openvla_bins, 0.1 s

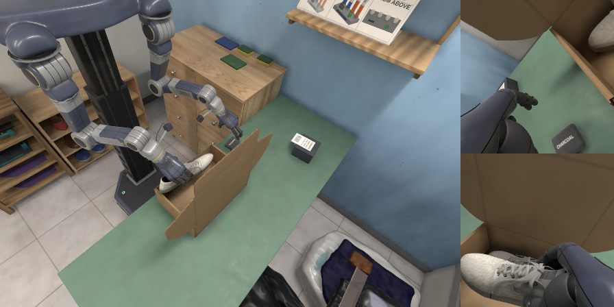R -183 73 941, 21 32 92, 71 60 -37, 33, tips 16 23 124, 21 74 125, 3 68 126, -12 69 121, -27 88 110. L -4 -112 1176, 6 40 91, -84 -48 27, 96, tips 15 12 123, 23 -106 124, 6 -106 125, -10 -40 66, -21 -39 60. Base. Camera 1769, 8 -60 -79

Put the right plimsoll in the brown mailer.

133 125 133 129 127 126 49 128 128 128 128 128 128 128 128 128 128 128 128 128 128 128 128 128 128 128 128 128 255 128 128 128 128 128 128 128 128 128 128 128 128 128 128 128 128 128 128
